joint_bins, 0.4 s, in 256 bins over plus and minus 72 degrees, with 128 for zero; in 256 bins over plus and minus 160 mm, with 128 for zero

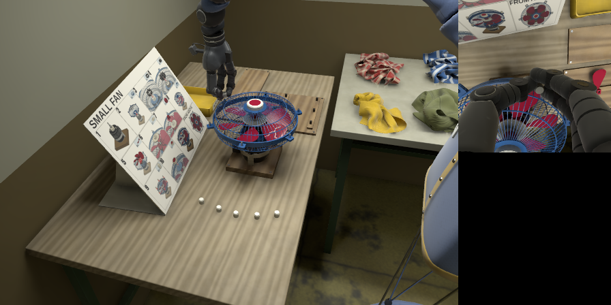R joints 129 22 -130 99 -68 30 -108, 792 -157 185, 0 -11 -99, -5 -99 11, 0, tips 0 -7 175, 15 2 175, -15 19 178. Torso joints 622. Base. Camera 316 779 782, 35 -70 -62, -91 -41 -4

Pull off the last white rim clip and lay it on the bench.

129 128 128 127 127 129 127 0 128 127 128 128 128 128 128 129 128 128 128 128 128
